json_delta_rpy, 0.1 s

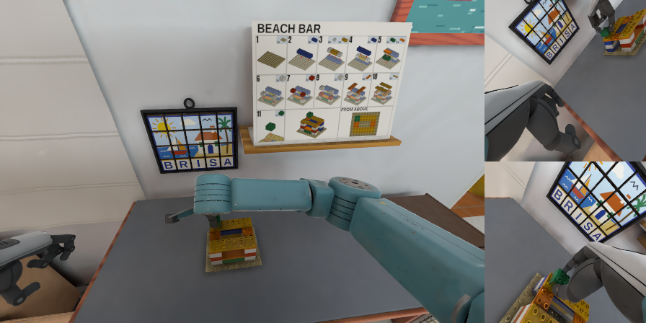R 514 -39 119, 0 0 -100, 99 -15 0, 14, tips 15 26 124, 15 67 125, 6 45 63. L 440 301 153, 0 0 -100, -91 42 0, 26, tips 16 -18 106, 17 -75 108, 6 -44 74. Base. Head -16 34. Camera 167 -24 547, 80 -23 -56, -28 -96 0

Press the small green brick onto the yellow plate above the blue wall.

{"right": {"rotation": {"roll": 0.1, "pitch": 0.0, "yaw": 0.2}, "grip": 0.00}, "left": {"grip": 0.28}}
